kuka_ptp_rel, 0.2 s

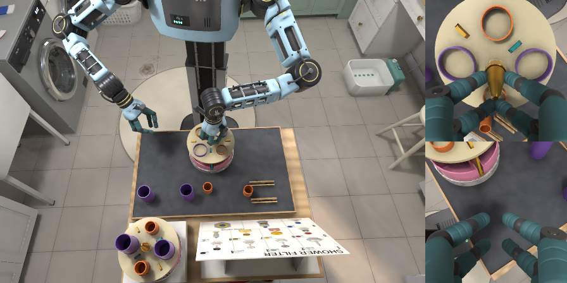R joints 24 61 -49 122 68 -57 68, 404 -138 167, 19 49 -85, 93 -36 0, 14, tips 19 -15 131, 19 15 131, -19 15 131, -19 -15 131. L joints 56 38 -73 109 64 -93 32, 416 118 178, 0 0 -100, -83 56 0, 16, tips 19 15 131, 19 -17 131, -19 -6 127, -19 5 127. Torso joints 882. Base. Camera 886 197 1034, -47 -8 -88, -15 99 -1

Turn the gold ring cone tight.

R: GRIP(13.8)
L: PTP_REL {A1 2.25, A2 -0.95, A3 -2.15, A4 -1.30, A5 1.36, A6 1.45, A7 -24.15}
L: GRIP(0.8)
